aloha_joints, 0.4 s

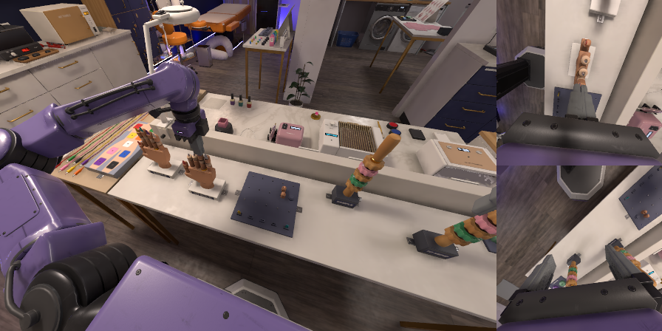R joints 168 69 57 117 66 155 -167, 320 -299 395, 0 0 -100, 50 87 0, 94. L joints 125 71 71 114 -31 -122 -2, 436 306 234, 0 0 -100, 100 4 0, 0. Torso joints 686. Base. Camera 123 26 618, 61 22 -76, 34 -94 0
[2.186, 1.233, 1.241, 1.996, -0.548, -2.133, -0.042, 0.01, 2.933, 1.207, 0.997, 2.035, 1.150, 2.706, -2.910, 1.00, 0.686, 0.000, 0.000, 0.000]

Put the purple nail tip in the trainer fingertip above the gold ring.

[2.182, 1.235, 1.240, 2.000, -0.558, -2.125, -0.046, 0.13, 2.933, 1.207, 0.997, 2.035, 1.150, 2.705, -2.910, 1.00, 0.686, 0.000, 0.000, 0.000]
